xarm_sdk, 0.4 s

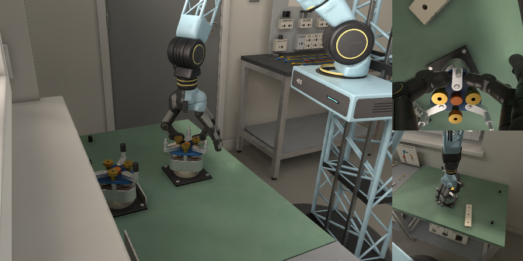R 584 35 96, -4 -4 -100, -95 30 3, 22, tips 0 -24 157, 30 94 176, 0 21 160, -30 94 176. Base. Camera 792 1020 562, -21 -89 -40, -98 22 2
arm.set_servo_cartesian([583.9, 35.4, 95.5, 178.5, -2.7, -107.5])
arm.set_gripper_position(121)
arm.move_thumb(0.0, -24.2, 156.9)
arm.move_index(30.3, 94.1, 176.4)
arm.move_middle(0.0, 20.8, 159.6)
arm.move_ring(-30.3, 94.4, 176.1)
base.move(0.0, 0.0, 0.0)

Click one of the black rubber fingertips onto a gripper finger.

arm.set_servo_cartesian([584.0, 35.4, 95.5, 178.5, -2.7, -107.5])
arm.set_gripper_position(118)
arm.move_thumb(0.0, -23.8, 157.8)
arm.move_index(30.3, 115.0, 165.0)
arm.move_middle(0.0, 21.4, 159.5)
arm.move_ring(-30.3, 112.2, 166.7)
